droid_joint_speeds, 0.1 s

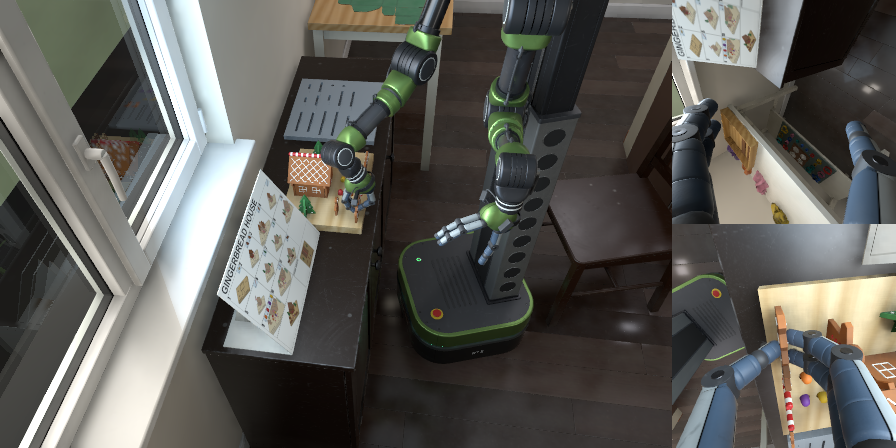R joints -36 23 51 24 -98 54, 437 65 870, 8 -12 -99, 95 -30 11, 2, tips 0 -10 144, 12 9 146, -12 8 146. L joints 71 -24 137 0 -105 -71, 250 449 1090, 68 10 -73, -74 8 -67, 126, tips 0 75 145, 12 -74 147, -12 -74 147. Torso joints 819. Base. Camera 631 1220 2161, -7 -65 -76, -98 17 -5

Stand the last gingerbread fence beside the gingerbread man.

[0.07, -0.10, 0.12, 0.11, 0.08, -0.16, 1.00, 0.000, -0.013, 0.016, 0.000, 0.000, 0.000, 0.000, 0.000, 0.000, 0.00, 0.00, 0.00, 0.00, 0.00, 0.00, 0.00, 0.000, 0.000, 0.000, 0.000, 0.000, 0.000, 0.000, 0.000, 0.000, 0.000, 0.000, 0.000, 0.00]
